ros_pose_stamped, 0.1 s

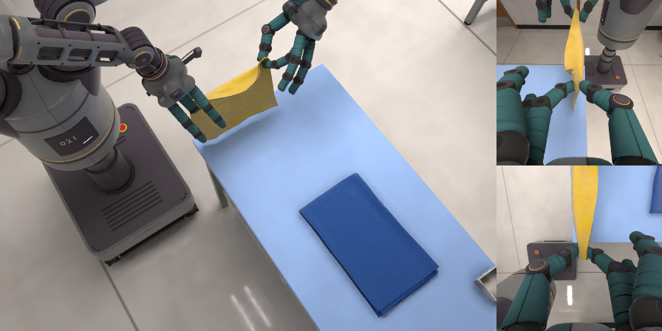R 343 378 1113, 1 26 -97, 100 0 1, 0, tips 0 -15 233, 37 124 232, 0 13 236, -37 124 232. L 340 665 1092, 0 -82 -57, -100 0 0, 0, tips 0 14 232, 37 -125 232, 0 -13 236, -37 -124 232. Camera 1093 176 2396, -34 17 -93, 54 84 -5
right_pose: {position: {x: 0.3428, y: 0.3778, z: 1.1129}, orientation: {x: -0.701, y: -0.701, z: -0.095, w: 0.091}}
right_gripper: {position: 0.0000}
right_thumb: {thumb_x: 0.0000, thumb_y: -0.0151, thumb_z: 0.2329}
right_index: {index_x: 0.0368, index_y: 0.1239, index_z: 0.2321}
right_middle: {middle_x: 0.0000, middle_y: 0.0132, middle_z: 0.2359}
right_ring: {ring_x: -0.0368, ring_y: 0.1239, ring_z: 0.2320}
left_pose: {position: {x: 0.3401, y: 0.6646, z: 1.0919}, orientation: {x: 0.629, y: -0.626, z: 0.326, w: 0.326}}
left_gripper: {position: 0.0000}
left_thumb: {thumb_x: 0.0000, thumb_y: 0.0140, thumb_z: 0.2318}
left_index: {index_x: 0.0368, index_y: -0.1245, index_z: 0.2321}
left_middle: {middle_x: 0.0000, middle_y: -0.0134, middle_z: 0.2363}
left_ring: {ring_x: -0.0368, ring_y: -0.1245, ring_z: 0.2319}

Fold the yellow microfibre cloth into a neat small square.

right_pose: {position: {x: 0.3425, y: 0.3780, z: 1.1130}, orientation: {x: -0.700, y: -0.701, z: -0.095, w: 0.091}}
right_thumb: {thumb_x: 0.0000, thumb_y: 0.0039, thumb_z: 0.2245}
right_index: {index_x: 0.0369, index_y: 0.1239, index_z: 0.2322}
right_middle: {middle_x: 0.0000, middle_y: -0.0151, middle_z: 0.2224}
right_ring: {ring_x: -0.0369, ring_y: 0.1239, ring_z: 0.2319}
left_pose: {position: {x: 0.3398, y: 0.6647, z: 1.0920}, orientation: {x: 0.629, y: -0.626, z: 0.326, w: 0.326}}
left_thumb: {thumb_x: 0.0000, thumb_y: -0.0026, thumb_z: 0.2245}
left_middle: {middle_x: 0.0000, middle_y: 0.0153, middle_z: 0.2226}
